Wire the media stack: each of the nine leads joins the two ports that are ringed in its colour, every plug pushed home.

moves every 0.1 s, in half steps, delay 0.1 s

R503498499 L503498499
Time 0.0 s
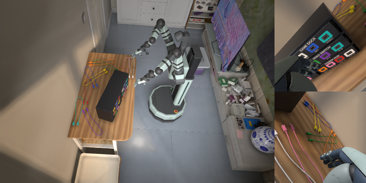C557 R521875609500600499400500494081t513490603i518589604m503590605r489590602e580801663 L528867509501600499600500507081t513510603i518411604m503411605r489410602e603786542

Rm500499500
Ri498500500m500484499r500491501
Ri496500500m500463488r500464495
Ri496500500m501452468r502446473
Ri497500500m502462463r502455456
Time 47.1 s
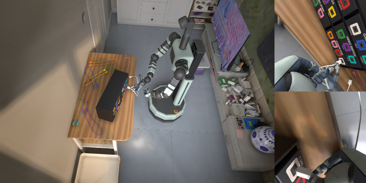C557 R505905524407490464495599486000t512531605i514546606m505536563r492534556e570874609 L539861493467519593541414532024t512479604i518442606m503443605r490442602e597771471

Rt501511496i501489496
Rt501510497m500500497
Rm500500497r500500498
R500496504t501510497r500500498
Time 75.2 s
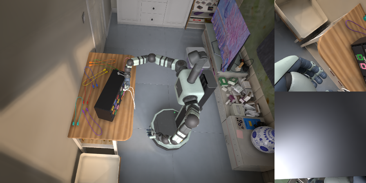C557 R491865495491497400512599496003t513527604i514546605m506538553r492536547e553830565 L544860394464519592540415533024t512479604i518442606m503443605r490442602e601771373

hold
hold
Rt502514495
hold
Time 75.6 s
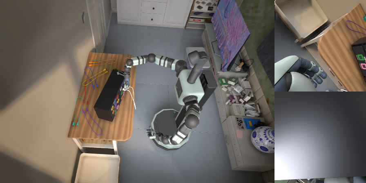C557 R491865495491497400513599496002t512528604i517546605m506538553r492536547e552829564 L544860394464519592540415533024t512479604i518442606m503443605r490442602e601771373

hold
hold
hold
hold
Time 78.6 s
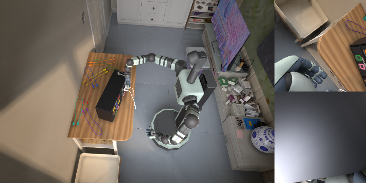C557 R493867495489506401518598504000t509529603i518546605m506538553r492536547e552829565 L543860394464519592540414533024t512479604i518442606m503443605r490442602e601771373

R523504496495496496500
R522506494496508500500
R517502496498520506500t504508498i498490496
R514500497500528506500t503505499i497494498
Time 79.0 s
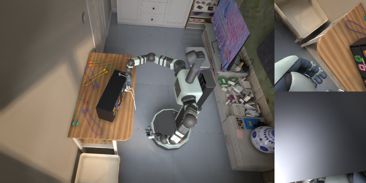C557 R495868494487504401519598501001t509529603i518546605m506538553r492536547e556832570 L542861394465519592539414533024t512479604i518442606m503443605r490442602e601771373

R510502497501532507500
R506506496501534507500m500500501r500499501
R504506495501534507500
R504504495501534507500
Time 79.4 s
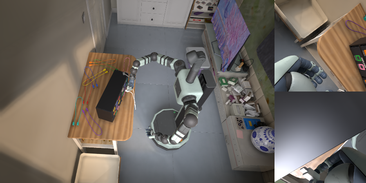C557 R497869493464504407514599499003t510527604i514547606m506538553r492536547e563838578 L543861394465519592540414533024t512479604i518442606m503443605r490442602e602770373

R507506494501534507500
R507506494501534509500t500506498
R507504494501534507500
R507506494501532507500
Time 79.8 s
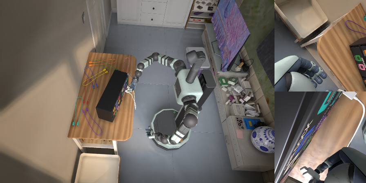C557 R497870493442502419508600497003t510527604i514547606m506538554r492536548e568841580 L542861394465519592539414533024t512479604i518442606m503443605r490442602e602771373

R505506493501530507500
R503504497502522505500
R503500499501514503500
R504500500501508503500
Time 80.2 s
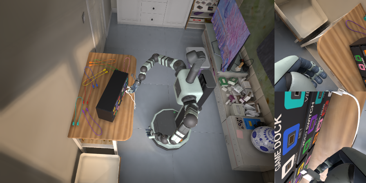C557 R497872492425500434503600497003t509527604i514547606m506538554r492536548e568844579 L542861394465519592539414533024t512479604i518442606m503443605r490442602e602771373

hold
R502500501500500500500
hold
hold
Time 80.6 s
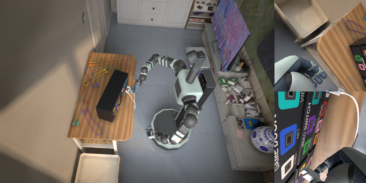C557 R497872492423500436502600497003t509527604i514547606m506538554r492536548e568845579 L542861394465519592539414533024t512479604i518442606m503443605r490442602e602771373

hold
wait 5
R497496503498496495500
R490494503494492487500
R486490503492488484500
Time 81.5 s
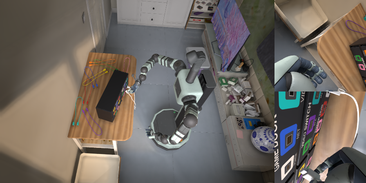C557 R497872492424501435504600497003t509527604i514547606m506538554r492536548e568844579 L542861394465519592539414533024t512479604i518442606m503443605r490442602e602771373

R484490502489486480500
R486490503490488481500
R490492503493490486500
R493494501497494492500
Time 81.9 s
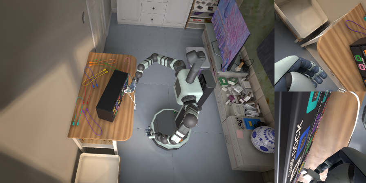C557 R493870492431506428518598491003t509527604i514547606m506538554r492536548e565841578 L542861394465519591539414533024t512479604i518442606m503443605r490442602e602771373

R495496502499498497500
R495498502
R497498503
R497498503e500508496
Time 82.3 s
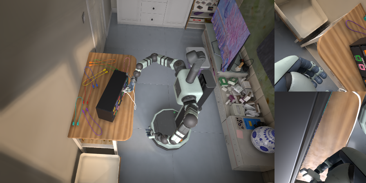C557 R492870492433507426522597490003t509527604i514547606m506538554r492536548e564840577 L542861394465519592539414533024t512479604i518442606m503443605r490442602e602771373

hold
R503500503500508500500
R505500504499516502500
R505498504501520503500
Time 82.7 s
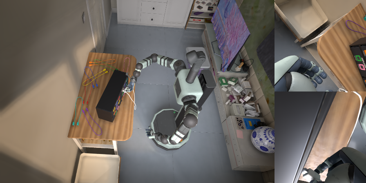C557 R491870492432507427522597489003t509527604i514547606m506538554r492536548e564841576 L542861394465519592539414533024t512479604i518442606m503443605r490442602e602771373

R505496504501522503500
R505498504499522502500
R505500504499520502500
R505498504501520503500
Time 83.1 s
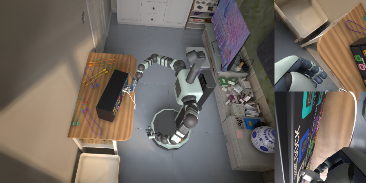C557 R492869493421506439518597486003t509527604i514547606m506538554r492536548e565842577 L542861394465519592539414533024t512479604i518442606m503443605r490442602e602771373

R505498504501520503500
R505498504499520502500
R503498503499518502500
R503498503500512500500
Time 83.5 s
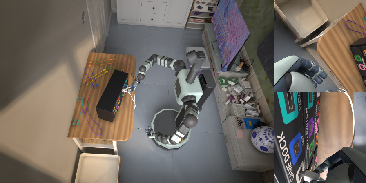C557 R492869494413505452514598484002t509527604i514547606m506538554r492536548e564843576 L542861394465519592539414533024t512479604i518442606m503443605r490442602e602771373

hold
Rt504507499i501492497
Rt505509498i502490496
R501498503500498500500t505511497i502488495m500500499
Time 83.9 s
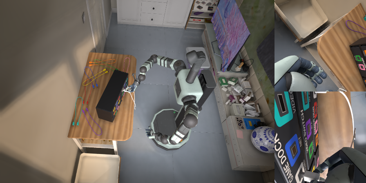C557 R492869494410505456514598483002t509527604i513547606m506538554r492536548e564843575 L542861394465519592539414533024t512479604i518442606m503443605r490442602e602771373

R503500503500490500500t505513497i503487495r500501499
R504500506502484501500t504514496i502485494
R502500505502488501500t504512496i502487495
R499498504500494500500t504508498i501491497
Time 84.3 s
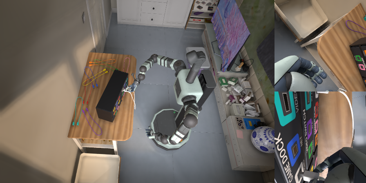C557 R492869495413505451515598485002t510528604i515547606m506538553r492536547e565843577 L542861394465519592539414533024t512479604i518442606m503443605r490442602e602771373

R497498503t504506499i502492498
R497498503t504507498i501491497r500499501
R497498503t504509498i501489496
R496498505t504510497i501488495
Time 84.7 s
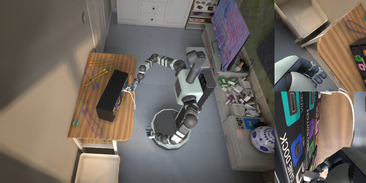C557 R492869495415506448515598485002t510528604i514547606m506538553r492536547e565842577 L543861394465519592540414533024t512479604i518442606m503443605r490442602e602771373

R496500505t504512497i502487495r500500499
Rt504514496i502486494
R497500503t505515495i503484493
R496498505
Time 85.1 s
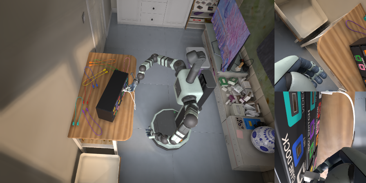C557 R492869495415505448515598485002t509528604i513547606m506538553r492536547e565842577 L543861394465519592540414533024t512479604i518442606m503443605r490442602e602771373

R493496506
R493496508
R493496506
hold
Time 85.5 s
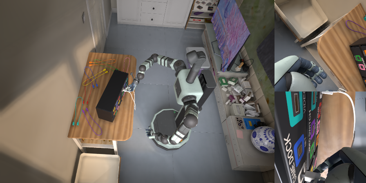C557 R491869495415506448515598485001t508529604i514547606m506538553r492536547e565842577 L543861394465519592540414533024t512479604i518442606m503443605r490442602e602771373

hold
hold
hold
R491496507495502502500
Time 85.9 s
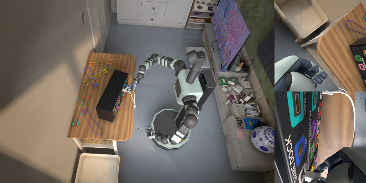C557 R491869495415506448516598485001t508529604i514547606m506538553r492536547e565842577 L543861394465519592540414533024t512479604i518442606m503443605r490442602e601771373

R488494508
R489494506502502501500e493500491
R489494506507502499500e488498487
R491498505495502502500
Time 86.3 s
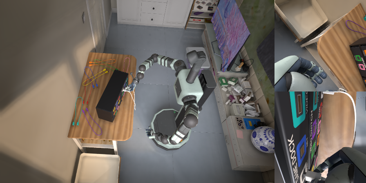C557 R491869495415506448516598486000t508530603i513548606m506538553r492536547e564842576 L543861394465519592540414533024t512479604i518442606m503443605r490442602e601771373

R491500505480502507500
R493498508487502506500
R493494508504502500500
hold
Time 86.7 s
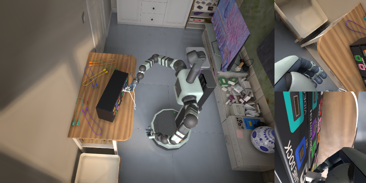C557 R491869496415501448514597479000t507530603i513548606m506538553r492536547e567844578 L543861394465519592540414533024t512479604i518442606m503443605r490442602e601771373

R491494505
hold
hold
hold
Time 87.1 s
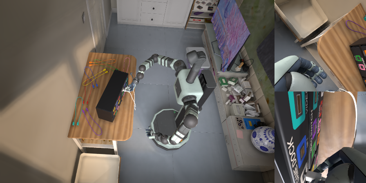C557 R491869495415503448515597482000t507530603i513548606m506538553r492536547e566843578 L543861394465519592540414533024t512479604i518442606m503443605r490442602e601771373

R491494507t507517494i504479491
R488494508t508525488i506471484
R485492509t509527488i507470483
R483492510t509526487i507469482
